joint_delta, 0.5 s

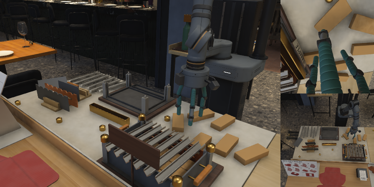R joints 7 -33 25 126 -9 33 75, 484 113 82, 0 0 -100, -84 -54 0, 83. Torso joints 723. Base. Camera 1213 502 544, -68 -60 -41, -67 75 0

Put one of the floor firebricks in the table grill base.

R502500499501503499497500 B500499500
